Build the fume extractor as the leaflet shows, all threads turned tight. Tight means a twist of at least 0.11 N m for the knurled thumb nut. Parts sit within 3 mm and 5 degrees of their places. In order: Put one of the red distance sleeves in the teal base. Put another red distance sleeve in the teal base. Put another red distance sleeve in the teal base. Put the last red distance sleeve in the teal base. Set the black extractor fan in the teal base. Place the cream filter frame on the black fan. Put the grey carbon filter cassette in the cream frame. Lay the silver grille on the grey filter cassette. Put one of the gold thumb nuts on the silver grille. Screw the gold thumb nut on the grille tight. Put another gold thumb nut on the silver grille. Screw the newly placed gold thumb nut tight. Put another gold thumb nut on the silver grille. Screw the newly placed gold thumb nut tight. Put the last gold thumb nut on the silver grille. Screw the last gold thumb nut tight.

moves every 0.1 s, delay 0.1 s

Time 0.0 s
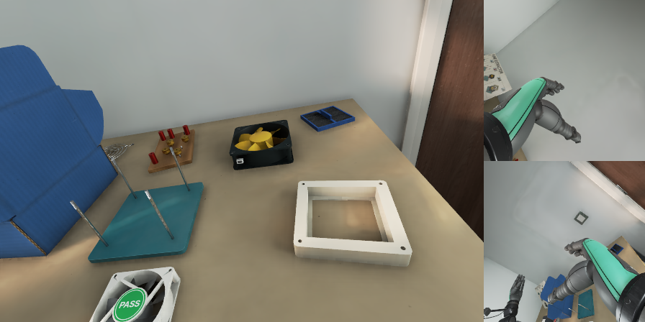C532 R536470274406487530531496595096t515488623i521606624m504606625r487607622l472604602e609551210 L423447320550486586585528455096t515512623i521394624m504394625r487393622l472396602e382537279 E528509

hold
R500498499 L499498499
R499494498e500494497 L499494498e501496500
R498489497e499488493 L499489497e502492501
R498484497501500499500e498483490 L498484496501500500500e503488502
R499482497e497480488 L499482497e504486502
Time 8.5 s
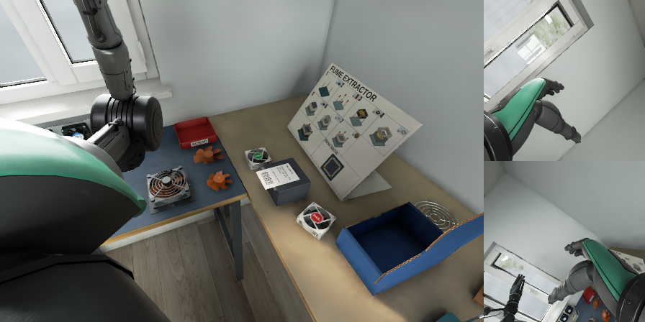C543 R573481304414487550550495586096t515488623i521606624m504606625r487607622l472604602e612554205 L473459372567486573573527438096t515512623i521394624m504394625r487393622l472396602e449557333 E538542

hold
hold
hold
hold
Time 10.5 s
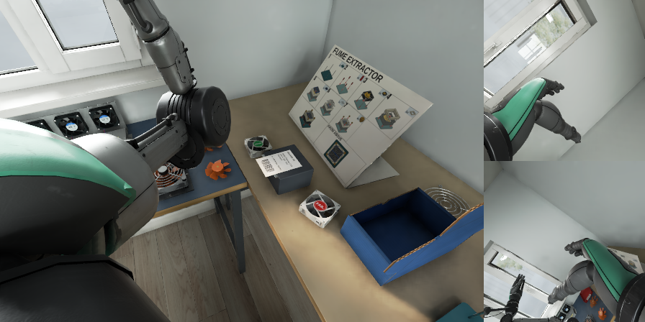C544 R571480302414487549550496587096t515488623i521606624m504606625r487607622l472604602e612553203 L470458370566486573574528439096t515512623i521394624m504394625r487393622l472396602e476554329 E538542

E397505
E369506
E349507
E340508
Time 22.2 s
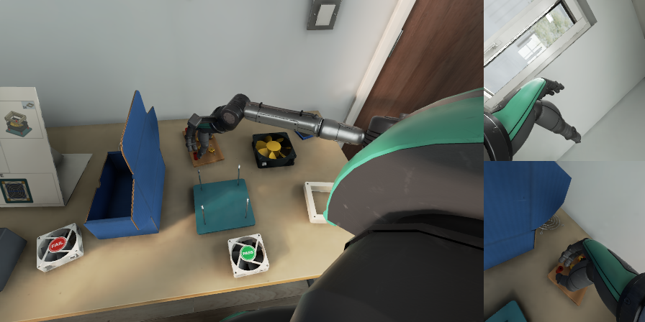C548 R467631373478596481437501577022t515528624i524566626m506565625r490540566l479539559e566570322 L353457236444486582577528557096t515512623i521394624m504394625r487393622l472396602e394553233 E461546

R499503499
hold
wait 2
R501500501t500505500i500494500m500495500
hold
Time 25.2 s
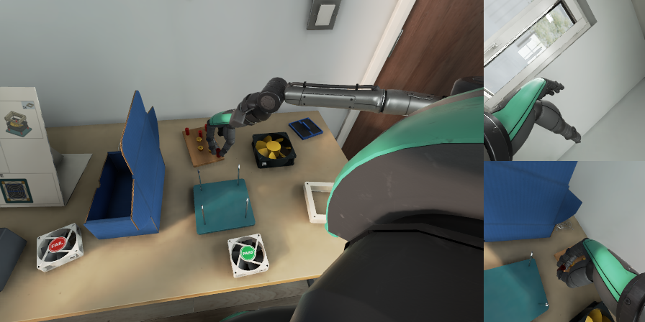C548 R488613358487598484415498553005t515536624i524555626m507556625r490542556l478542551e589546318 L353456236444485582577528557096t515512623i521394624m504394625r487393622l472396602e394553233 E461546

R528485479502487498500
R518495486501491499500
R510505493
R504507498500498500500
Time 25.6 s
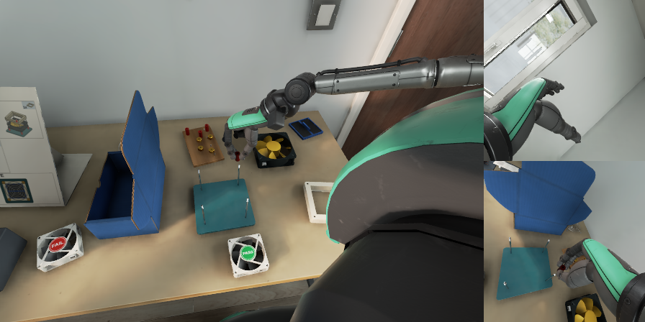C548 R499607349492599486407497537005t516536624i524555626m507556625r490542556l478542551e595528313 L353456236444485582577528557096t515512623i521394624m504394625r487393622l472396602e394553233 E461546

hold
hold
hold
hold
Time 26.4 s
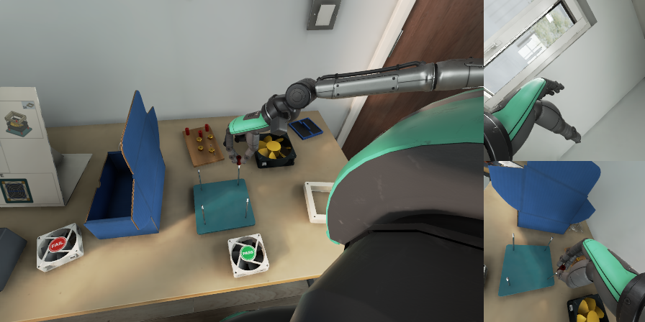C548 R500610349492599486407498536005t516536624i524555626m507556625r490542556l478542551e595529313 L353456236444486582577528557096t515512623i521394624m504394625r487393622l472396602e394553233 E461546

R499501500
hold
R499500499
R500500498
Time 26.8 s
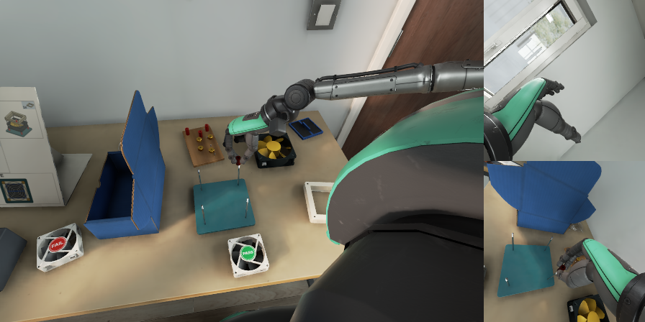C548 R499610349492599486407498536005t516536624i524555626m507556625r490542556l478542551e595530313 L353456236444486582577528557096t515512623i521394624m504394625r487393622l472396602e394553233 E461546

R501500498
R502500499
R502501500
R502501501
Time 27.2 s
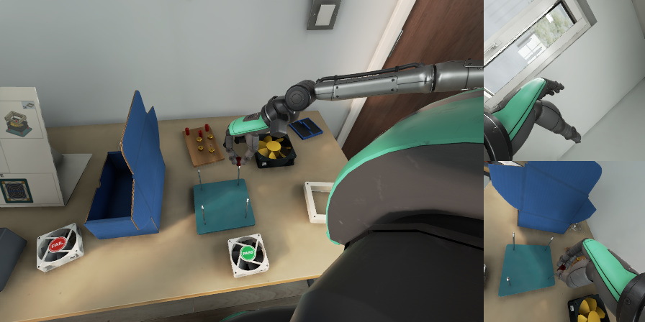C548 R500611348492599486407497536005t516536624i524555626m507556625r490542556l478542551e595529313 L353456236444486582577528557096t515512623i521394624m504394625r487393622l472396602e394553233 E461546

R500500502
R499500502
R498500501
R498500500
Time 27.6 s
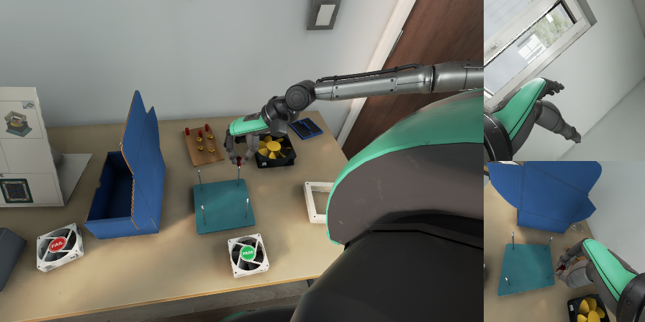C548 R500611349492599486407498536005t516536624i524555626m507556625r490542556l478542551e595530313 L353456236444486582577528557096t515512623i521394624m504394625r487393622l472396602e394553233 E461546

R498500499
R499500498
R501500498
hold
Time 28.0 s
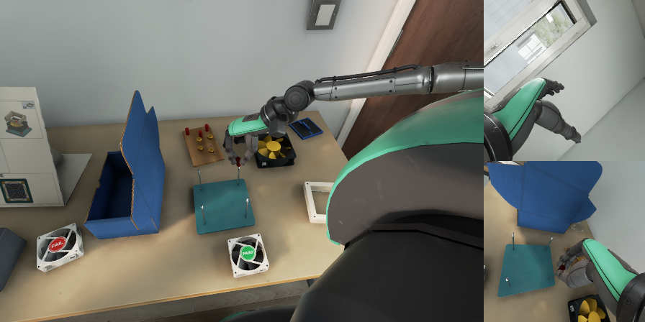C548 R499611349492599486407498536005t516535624i524555626m507556625r490542556l478542551e595530313 L353456236444486582577528557096t515512623i521394624m504394625r487393622l472396602e394553233 E461546

R501501500
hold
R500502501
R500502500
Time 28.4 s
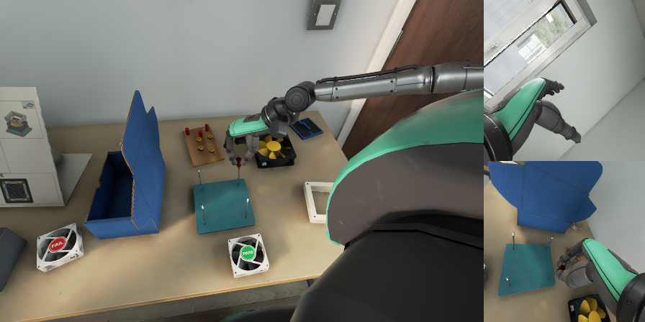C548 R500611349492599486407497536005t516536624i524555626m507556625r490542556l478542551e595530313 L353457236444486582577528557096t515512623i521394624m504394625r487393622l472396602e394553233 E461546

hold
R500500500
hold
hold
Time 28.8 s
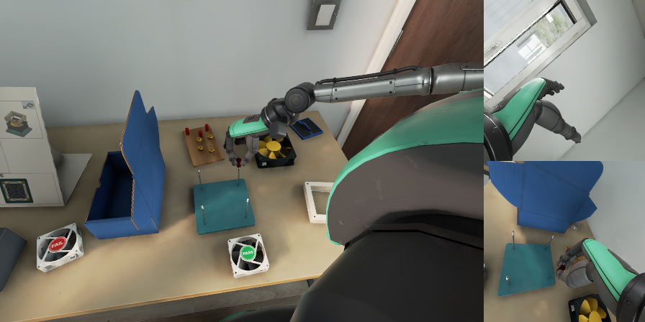C548 R500612349492599486407498536005t516536624i524555626m507556625r490542556l478542551e595530313 L353456236444486582577528557096t515512623i521394624m504394625r487393622l472396602e394553233 E461546

hold
R500509500
R501520500
R501531500
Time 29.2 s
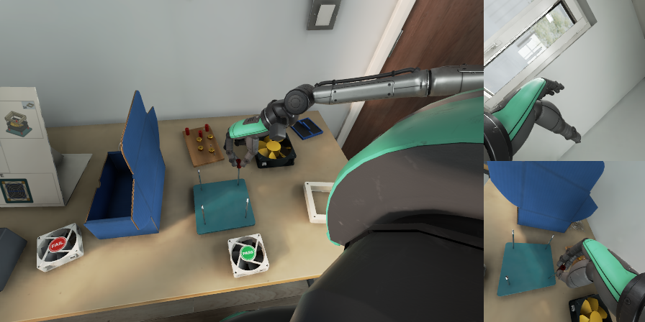C548 R500614349492599486407498536005t516535624i524555626m507555625r490542556l478542551e594531314 L353456236444485582577528557096t515512623i521394624m504394625r487393622l472396602e394553233 E461546

R500536500
R500536500 L500500500
R500530500
R500521500
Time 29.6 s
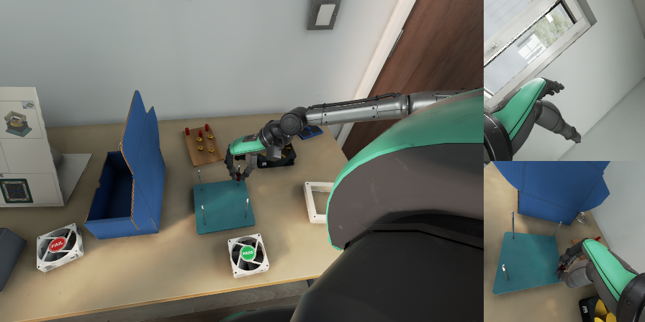C548 R500628349492599486407497536005t516535624i524555625m507556625r490542556l478542551e593540315 L353456236444486582577528557096t515512623i521394624m504394625r487393622l472396602e394553233 E461546

R500514499
R500507500
hold
hold
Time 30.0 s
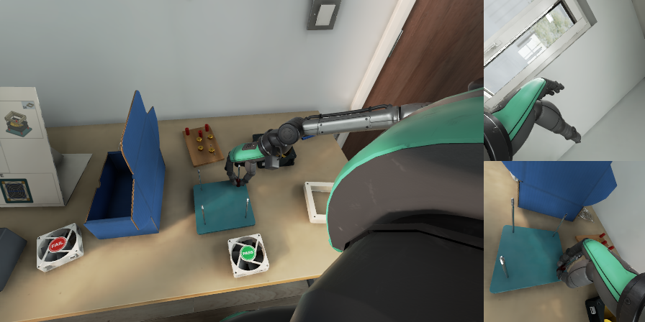C548 R500634349492599486407497536005t516535624i524555625m507556625r490542556l478542551e592545315 L353457236444486582577528557096t515512623i521394624m504394625r487393622l472396602e394553233 E461546

hold
Rt500505499i499498500m500498500
Rt500499500i500499500m500499500
Ri500501500m500501500
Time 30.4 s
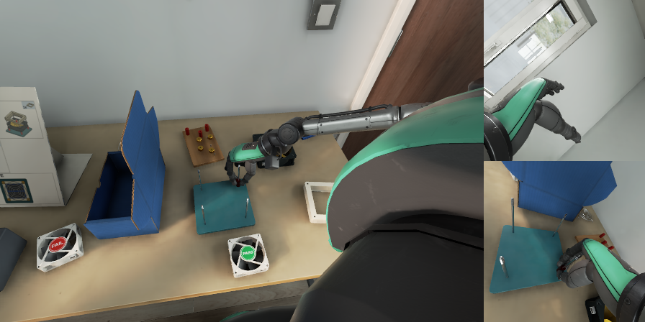C548 R500634349492599486407497536006t516535624i524555626m507556626r490542556l478542551e592545315 L353457236444486582577528557096t515512623i521394624m504394625r487393622l472396602e394553233 E461546

Rt500499500i500502500m500502500
Rt500499500i500503500m500503500
Rt500497500i500503500m500503500
Rt500493500i500509500m500508500r500500503l500499501
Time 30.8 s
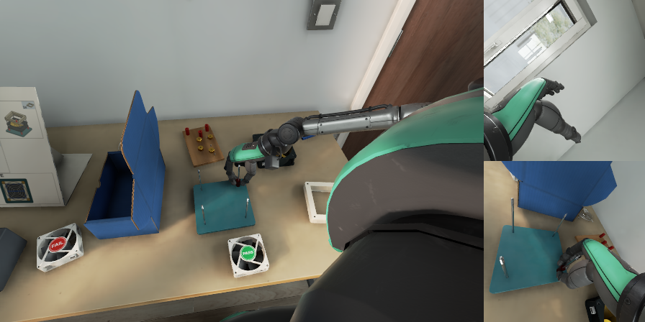C548 R500634349492599486407497536010t515533624i524558626m507558625r490542556l478542551e592545315 L353457236444486582577528557096t515512623i521394624m504394625r487393622l472396602e394553233 E461546

Rt500495500r500499504l501497503
Rt500498500r500497504l500498505
Rr500499505l500499504
Ri500500499r500500504l501500503
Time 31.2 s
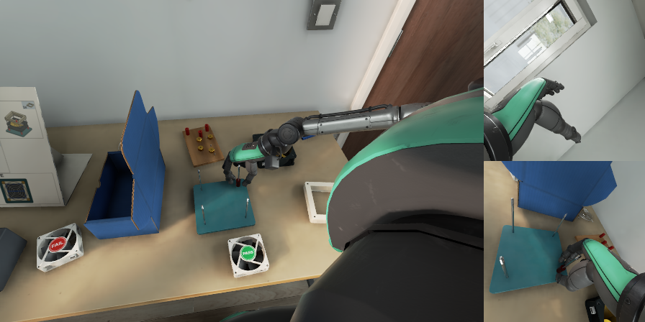C548 R500634349492599486407497536023t515528624i524566626m507565626r490540561l478539555e592545315 L353457236444486582577528557096t515512623i521394624m504394625r487393622l472396602e394553233 E461546

Rr500501503l501500502
Rr500500502
Rr500500502l500500502
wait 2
R500494502
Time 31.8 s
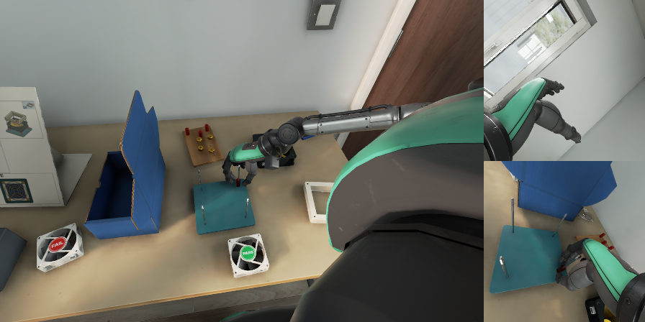C548 R500634349492599486407497536022t515528624i524566625m507566626r490540566l479539559e592545315 L353457236444486582577528557096t515512623i521394624m504394625r487393622l472396602e394553233 E461546

R500484506500501500500
R495481517499504500500
R487487532499509500500
R480493545499513501500e483527509
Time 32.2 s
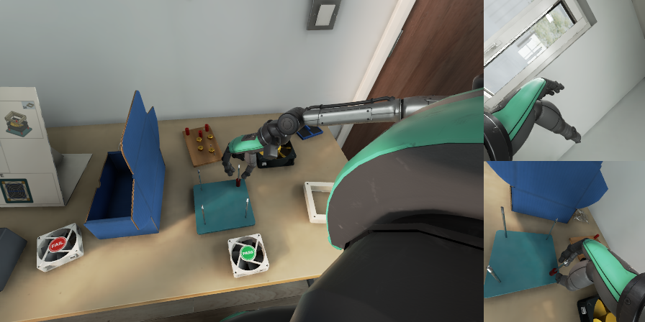C548 R499628354491599486408498539022t515528624i524566625m507566626r490541566l479539559e592543316 L353457236444485582577528557096t515512623i521394624m504394625r487393622l472396602e394553233 E461546

R478496551498515501500e477531511
R477496552498515501500e472529513
R477497552499516501500
R477496552499518501500
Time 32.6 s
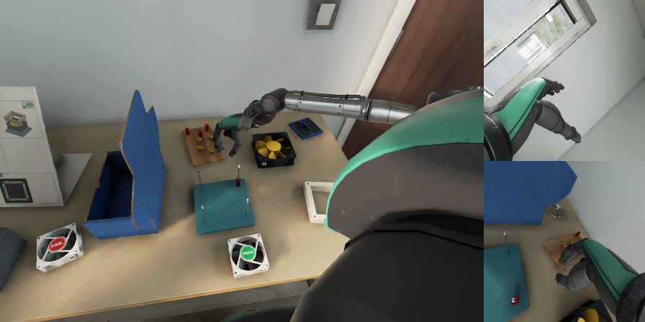C548 R489626374487598485418498557022t515528624i524566625m507566626r490541566l479539559e583555320 L353456236444486582577528557096t515512623i521394624m504394625r487393622l472396602e394553233 E461546

R478496552499520502500
R478496551499524502500
R479497549499527502500
R482498542498530502500
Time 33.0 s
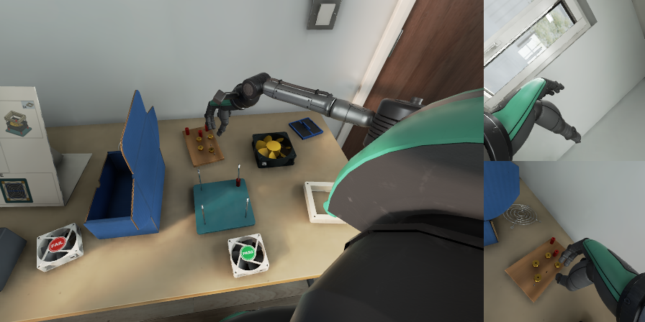C548 R480625395480597487439498579022t515528624i524566625m507566626r490541566l479539559e568564325 L353456236444486582577528557096t515512623i521394624m504394625r487393622l472396602e394553233 E461546

R488499530498531502500
R493499518499529502500
R497500510499523501500
R499499506500515501500
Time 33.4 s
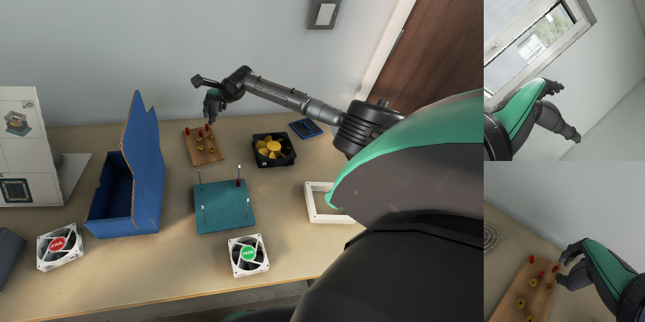C548 R475624407474596493475500597022t515528624i524566625m507566626r490541566l479539559e556567327 L353456236444486582577528557096t515512623i521394624m504394625r487393622l472396602e394553233 E461546

R500500502500507500500
hold
hold
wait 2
R498506500
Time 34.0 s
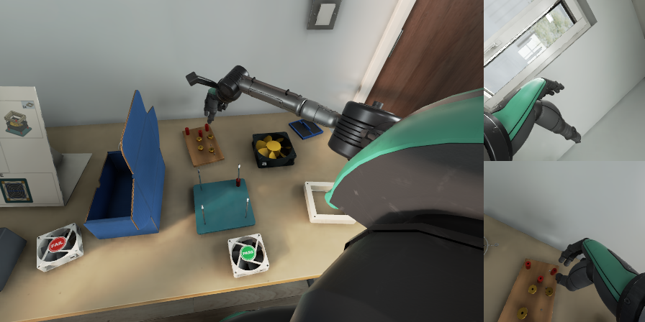C548 R475624408473596495485501599022t515528624i524566625m507566626r490541566l479539559e554568327 L353456236444486582577528557096t515512623i521394624m504394625r487393622l472396602e394553233 E461546

R496513499
R495517499
R495517499
R496516499
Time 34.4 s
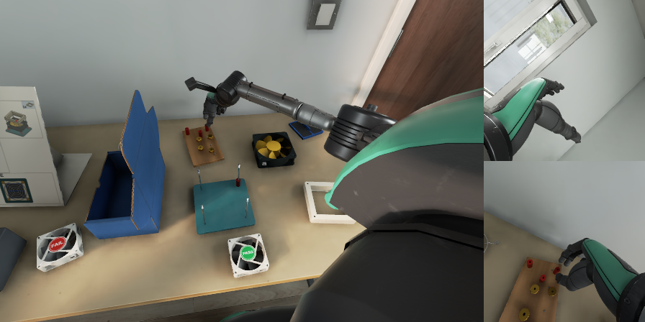C548 R474629408473596495484501599022t515528624i524566625m507566626r490541566l479539559e552569327 L353456236444486582577528557096t515512623i521394624m504394625r487393622l472396602e394553233 E461546

R496514498
hold
R499502500
R500500500
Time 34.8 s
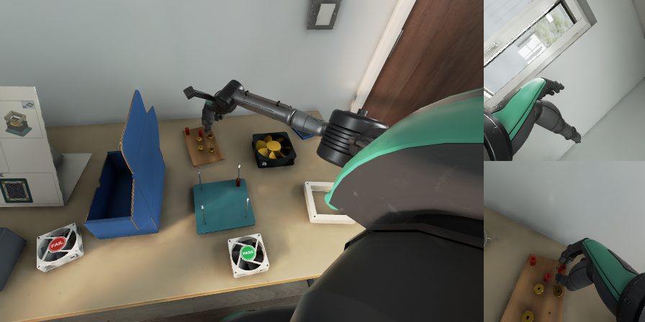C548 R472634407473596495484501599022t515528624i524566625m507566626r490541566l479539559e549571326 L353456236444486582577528557096t515512623i521394624m504394625r487393622l472396602e394553233 E461546

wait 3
R500499501t500505500i500496500m500494500
hold
Ri500496500m500494499
R501499500t500504500i500496500m500494499
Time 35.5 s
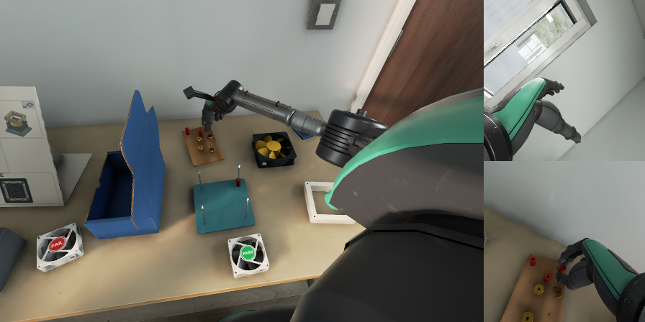C548 R472634407473596495485501599015t515532624i524563625m507561626r490541566l479539559e548571326 L353456236444486582577528557096t515512623i521394624m504394625r487393622l472396602e394553233 E461546

Rt500504500i500496500m500495500
Rt500504500i500496500m500495500
Rt499499500i500496500m500501500
Ri500496500
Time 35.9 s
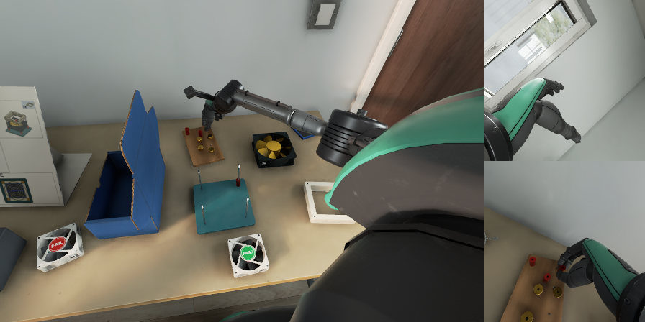C548 R472634408473596495485501599008t516534625i524558625m507557626r490541566l479539559e549571326 L353456236444486582577528557096t515512623i521394624m504394625r487393622l472396602e394553233 E461546

Ri499495500
Ri499495500
Rt500505499i499500499m499498499
Rt501507498i499500499m499497499r500500498l500500498
